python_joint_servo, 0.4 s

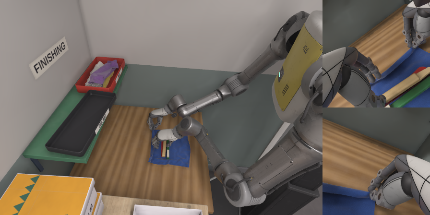R joints 19 15 -45 70 2 -31 52, 631 -76 30, 7 27 -96, 99 13 11, 0, tips 18 49 132, 27 59 136, 6 54 133, -12 52 131. L joints 12 11 -55 86 -23 -68 78, 529 44 63, 7 -4 -100, -98 -20 -6, 36, tips 14 -25 134, 25 -77 135, 7 -77 135, -11 -78 131. Torso joints 939. Base. Camera 363 647 885, 22 -71 -66, -94 -33 4
right.servo_j([0.331, 0.263, -0.788, 1.217, 0.041, -0.542, 0.912])
right.gripper.move(0.000)
right.move_thumb(0.018, 0.049, 0.132)
right.move_index(0.027, 0.059, 0.136)
right.move_middle(0.006, 0.054, 0.133)
right.move_ring(-0.012, 0.052, 0.131)
left.servo_j([0.203, 0.193, -0.954, 1.501, -0.406, -1.191, 1.364])
left.gripper.move(0.036)
left.move_thumb(0.014, -0.025, 0.134)
left.move_index(0.025, -0.077, 0.135)
left.move_middle(0.007, -0.077, 0.135)
left.move_ring(-0.011, -0.078, 0.131)
torso.move(0.939)
base.move(0.000, 0.000, 0.000)

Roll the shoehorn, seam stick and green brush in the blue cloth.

right.servo_j([0.331, 0.264, -0.788, 1.220, 0.041, -0.544, 0.912])
right.move_thumb(0.019, 0.063, 0.126)
right.move_index(0.023, 0.045, 0.131)
right.move_middle(0.006, 0.053, 0.132)
right.move_ring(-0.012, 0.052, 0.132)
left.servo_j([0.196, 0.236, -0.926, 1.533, -0.378, -1.191, 1.373])
left.gripper.move(0.040)
left.move_thumb(0.014, -0.023, 0.134)
left.move_index(0.025, -0.078, 0.135)
left.move_middle(0.007, -0.078, 0.135)
